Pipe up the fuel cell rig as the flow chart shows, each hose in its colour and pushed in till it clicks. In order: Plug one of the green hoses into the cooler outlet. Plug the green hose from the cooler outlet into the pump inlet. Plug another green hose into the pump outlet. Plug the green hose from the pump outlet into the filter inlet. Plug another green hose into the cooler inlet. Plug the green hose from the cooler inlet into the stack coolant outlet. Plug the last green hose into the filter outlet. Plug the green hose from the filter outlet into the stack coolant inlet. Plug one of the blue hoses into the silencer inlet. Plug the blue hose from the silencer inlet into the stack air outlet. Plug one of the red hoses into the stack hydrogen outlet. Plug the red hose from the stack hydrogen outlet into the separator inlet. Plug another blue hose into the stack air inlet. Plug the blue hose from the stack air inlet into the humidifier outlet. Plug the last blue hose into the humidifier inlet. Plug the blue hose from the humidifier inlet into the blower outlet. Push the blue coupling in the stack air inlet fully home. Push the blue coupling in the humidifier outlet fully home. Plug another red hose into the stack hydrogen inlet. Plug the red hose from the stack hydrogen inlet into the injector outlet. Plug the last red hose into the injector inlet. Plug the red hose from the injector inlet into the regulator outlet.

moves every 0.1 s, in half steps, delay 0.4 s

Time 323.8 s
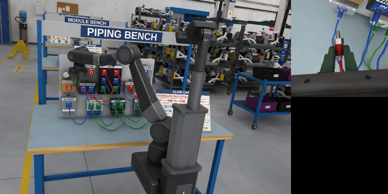C517 R402613653481595526577498564016e487545582

R551466553505526504500
R530476545503518503500
R512488535
R504496520502502501500
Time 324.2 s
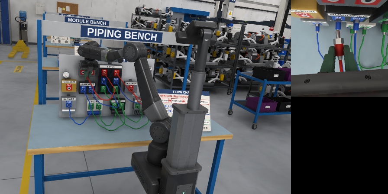C517 R417604668485593534591499542016e493543585

hold
hold
hold
R502498499
